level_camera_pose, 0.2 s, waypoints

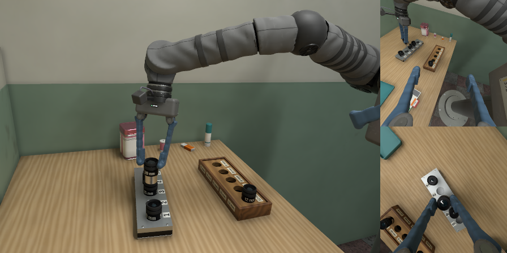R -76 334 633, -6 97 -25, -98 0 21, 36. L 374 144 517, -42 63 66, 85 0 53, 124. Camera 471, 2 35 94, 100 -7 0
R481583408494597475402500521036 L594536379458563566585500553124

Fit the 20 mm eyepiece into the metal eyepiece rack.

R478582425495597475402500520026
